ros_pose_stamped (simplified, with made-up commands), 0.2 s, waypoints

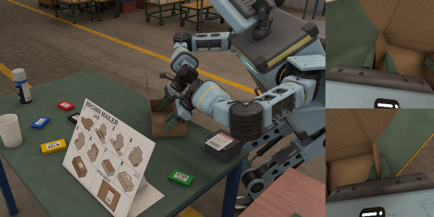R 561 -75 24, 62 -2 -78, -3 -100 0, 8. L 558 119 46, 63 -7 -77, -5 -100 5, 29. Base. Camera 711 1143 727, -12 -86 -50, -99 14 0
right_pose: {position: {x: 0.5607, y: -0.0747, z: 0.0240}, orientation: {x: 0.944, y: -0.016, z: 0.329, w: 0.006}}
right_gripper: {position: 0.0082}
left_pose: {position: {x: 0.5575, y: 0.1190, z: 0.0461}, orientation: {x: 0.942, y: -0.015, z: 0.335, w: 0.031}}
left_gripper: {position: 0.0286}
base: {forward: 0.0000, left: 0.0000, turn_left: 0.000}

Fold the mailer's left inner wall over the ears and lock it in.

right_pose: {position: {x: 0.5610, y: -0.0734, z: 0.0180}, orientation: {x: 0.943, y: -0.009, z: 0.333, w: 0.002}}
right_gripper: {position: 0.0063}
left_pose: {position: {x: 0.5662, y: 0.1243, z: 0.0301}, orientation: {x: 0.943, y: -0.030, z: 0.331, w: -0.012}}
left_gripper: {position: 0.0298}
